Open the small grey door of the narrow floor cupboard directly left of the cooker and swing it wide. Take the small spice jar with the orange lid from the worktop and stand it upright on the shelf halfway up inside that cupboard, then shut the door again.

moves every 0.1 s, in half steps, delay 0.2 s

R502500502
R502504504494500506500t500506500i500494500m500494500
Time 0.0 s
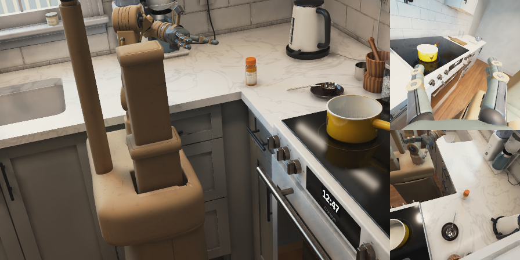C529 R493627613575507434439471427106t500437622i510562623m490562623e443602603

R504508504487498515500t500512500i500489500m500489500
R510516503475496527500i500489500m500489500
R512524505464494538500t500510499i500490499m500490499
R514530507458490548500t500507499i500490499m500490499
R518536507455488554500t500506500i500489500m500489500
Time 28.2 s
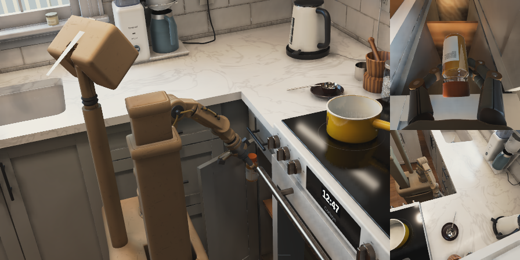C529 R531761642548586513472501596034t500476622i510525623m490522623e467680613

R544590508498520500500
R542588508
R545584510
R549580515502498496500
R551574523502496494500
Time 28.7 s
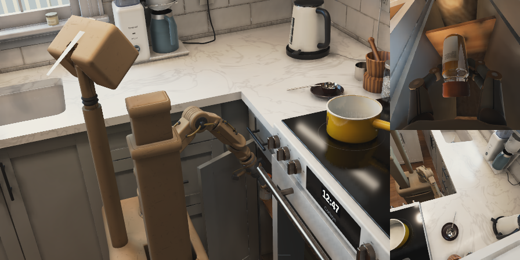C529 R544786644547588503491501600034t500476622i510525623m490522623e484698623

R548562534502492492500
R540548540502488492500
R530534536502492492500
R522524529504496494500
R515520525504492498500
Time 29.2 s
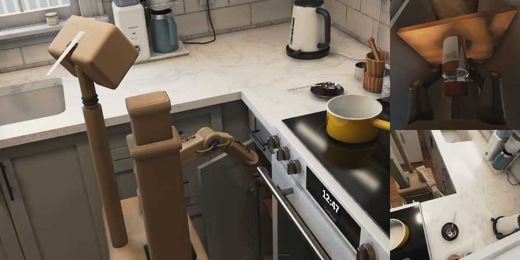C529 R556805651551586507486501599034t500476622i510525623m490522623e492722627

R509520522504486500500
R505516512502480502500
R502508502500474502500
R502506494500476500500
R503502490498480498500
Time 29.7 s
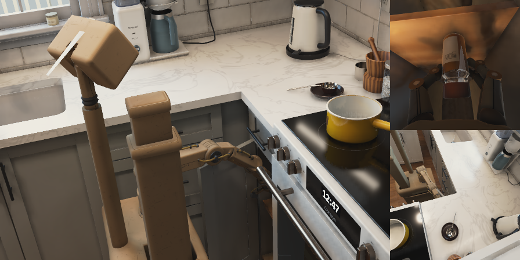C529 R560810656551585514475498597034t500476621i510525623m490522623e493732627

R501500488498484498500
R501500490498490498500t500515496i500486497m500490498
Rt500505499i500495499m500496499
Rt500499500i500501500m500501500
Rt500499500i500501500m500501500
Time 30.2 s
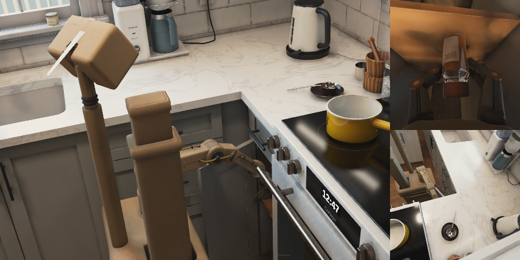C529 R561810654549584522459500591034t500476621i510526623m490523623e495730623

Rt500498500i500502500m500502500
Rt500498500i500502500m500502500
Rt500494500i500505500m500507500
R500500500t500492500i500507500m500509500
Ri500505500
hold
Rm500502500
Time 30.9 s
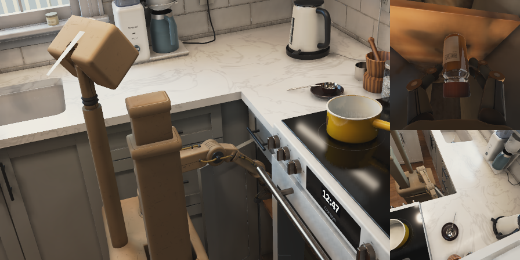C529 R561810654549584522459500591046t500470622i510531623m490529623e495730623

hold
R498500500
R488498499498500504500
R476494495496502508500
R461486490495506510500
R451476489495510512500t500503501i500497500m500497500
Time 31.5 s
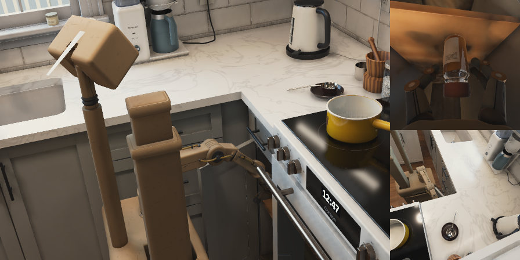C529 R560810654549585522459500591054t500466622i510534623m490534623e495729623

R451466489495512514500t500509501i500492500m500492500
R455462486495514514500t500512500i500488500m500488500
R465466490497512510500t500512500i500488500m500488500
R478476495496508504500
R490488497498504502500t500506499i500495499m500496499
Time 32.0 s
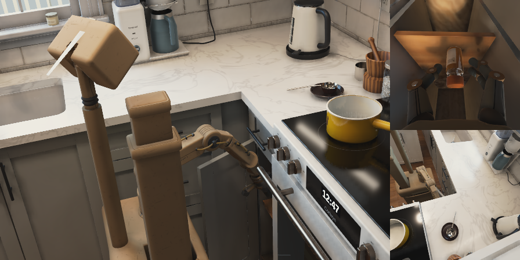C529 R548803650540591514468500595042t500472623i510528623m490528623e492714625

Rt500502500i500498500m500498500
Rt500502500i500498500m500498500
R498500502t500509497i500493498m500493498
Rt500502500i500498500m500499500
Rt500504499i500497499m500497499
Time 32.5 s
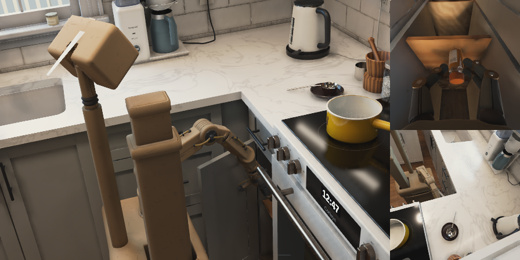C529 R545800649538592511471500596025t500481622i510520623m490520623e490710625

R498498500t500499502i500500501m500500501
R492484498t500503501i500497501m500497501
R482468495498504502500i500497501
R471448489t500504500i500495500m500496500
R465430484500504500500t500503500i500494500m500495500
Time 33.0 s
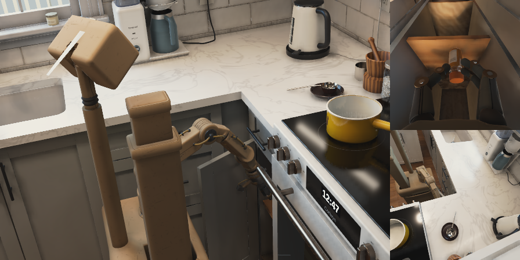C529 R544799649538592511471500596017t500485622i510517623m490517622e490708624

R465416482500504496500m500495500
R465406480502502494500t500504499i500497499m500497499
R465404480502496492500t500511495i500492496m500492497
R463406482499492490500t500502499i500498499m500498499
R459410486499490490500t500498501i500501501m500500501
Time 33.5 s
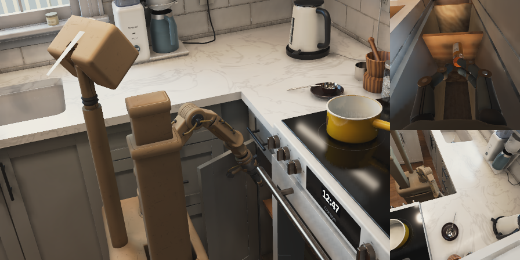C529 R535778644541591511474500597006t500490622i510510623m490511623e479690619

R455418490499492490500i500503502
R450428499502500492500
R444436507504508496500
R441446513504510498500
R437456517504510500500
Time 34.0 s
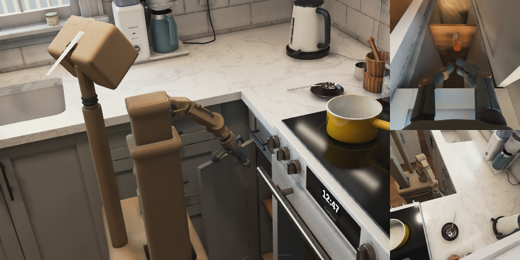C529 R523754641549586514469502595004t500491622i510509623m490509623e459675609

R435470523
R431482528500500500500
R425494530
R423506528500500500500
R427518524500502500500
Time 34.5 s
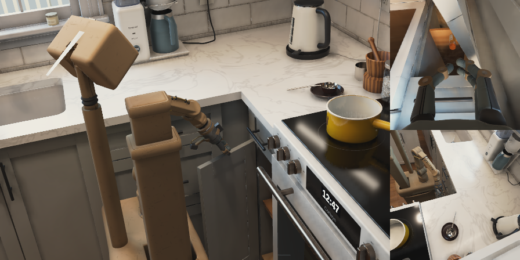C529 R505743646551585514475500597004t500490622i510509623m490509623e445672602

R435530517502506502500
R446544509502512504500
R460552500500516504500
R478544493498518502500
R495532486496518502500
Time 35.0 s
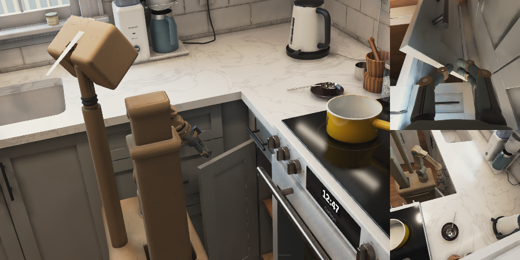C529 R487749651552585512480499598004t500490622i510509623m490509623e444672602

R513516479496516502500
R529504472498514502500
R540500462498512500500
R548500453498510500500
R559500447500512500500
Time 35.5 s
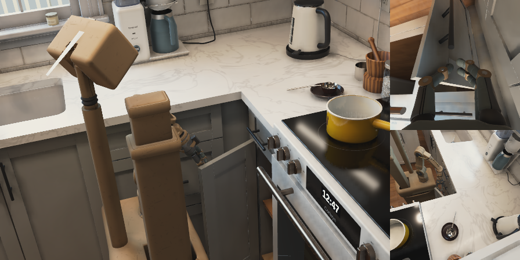C529 R487756645552585502496501600004t500490622i510509623m490509623e445673606

R569500442500514498500
R575500444500512498500
R579500450500508498500
R584500460500506498500
R587498469500504496500
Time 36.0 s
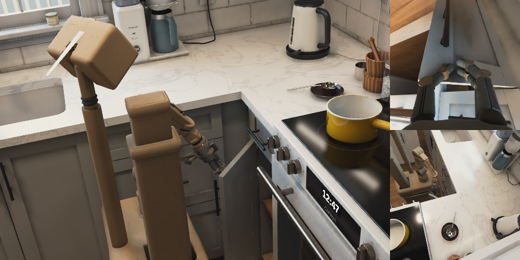C529 R504756630552585496507500600004t500491622i510509623m490509623e447672604

R583498478
R577498486498498494500
R570498494497494490500
R562498501499490490500
R552498503497488490500
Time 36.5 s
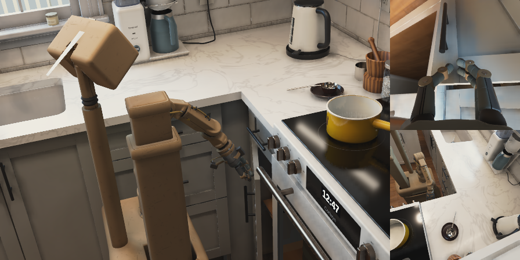C529 R526756622553584495510500600005t500490622i510509623m490510623e459675607

R544498506495488490500
R536498506496488492500
R528500505496488494500
R516500503
R502498502t500497500i500503500m500503500
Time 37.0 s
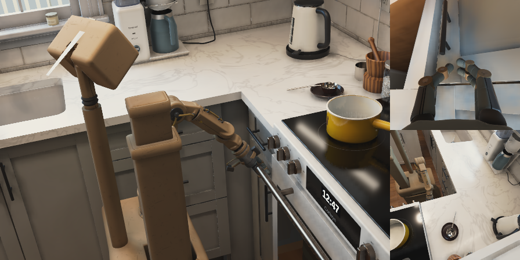C529 R539756622560580498501502600005t500490622i510509623m490510623e467678608

R486496501t500491500i500509500m500510500
R466496500t500486500i500514500m500516500
R442494501t500482500i500518500m500518500
R422492506t500481500i500519500m500519500
R417490514500500500500t500481500i500520500m500519500
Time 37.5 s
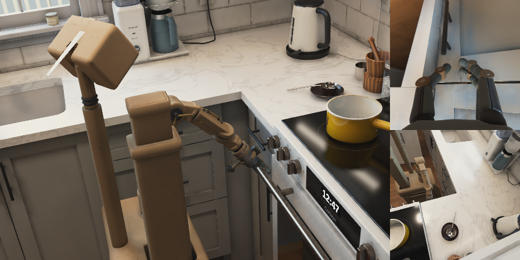C529 R539756622561579500497503600018t500483622i510515623m490516623e465677607

R421488518t500481500i500520500m500519500
R439492515t500481500i500520500m500519500
R458496510t500480500i500520500m500519500
R480500505t500481500i500520500m500516501
R494502502m500514500
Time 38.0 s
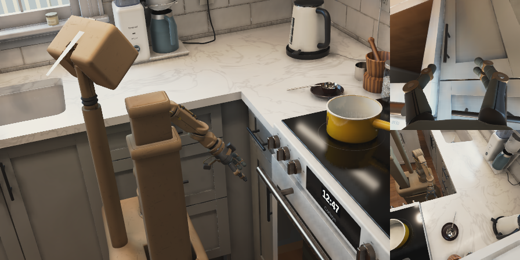C529 R518752625562578500497503600072t500456623i510543624m490543624e450673603

Rt500492499m500508499
Rm500504499
Rt500499500
hold
hold
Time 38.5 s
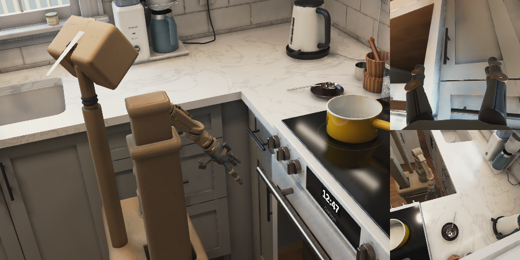C529 R516752625561579500497503600106t500437622i510563623m490562623e448672602

hold
hold
hold
hold
hold
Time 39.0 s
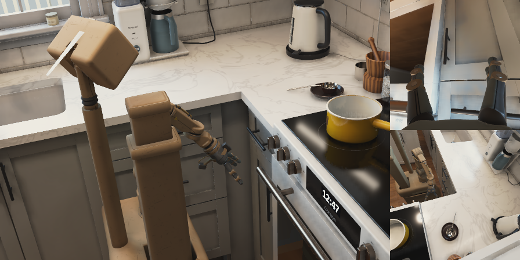C529 R516752625561579500497503600106t500436622i510563624m490563623e448672602

hold
hold
hold
hold
hold
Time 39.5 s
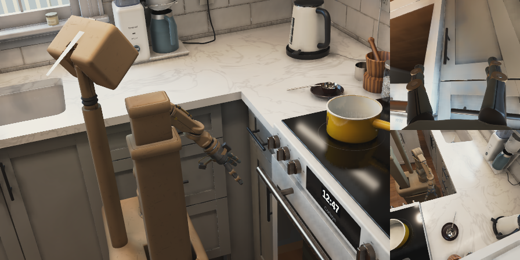C529 R516752625561579500497503600106t500436622i510563624m490563623e448672602

done
